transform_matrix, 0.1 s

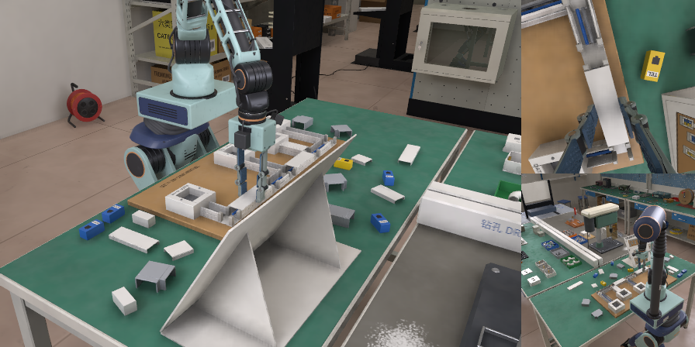R 427 -280 54, 0 0 -100, 100 0 0, 39. Base. Camera 977 -1149 613, -46 77 -45, 85 52 2
matrix: 0.003 1.000 0.003 0.427 1.000 -0.003 -0.004 -0.280 -0.004 0.003 -1.000 0.054; gripper: 0.039
base: 0.000 0.000 0.000

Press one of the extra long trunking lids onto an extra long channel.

matrix: 0.002 1.000 -0.002 0.427 1.000 -0.002 0.000 -0.280 0.000 -0.002 -1.000 0.057; gripper: 0.028
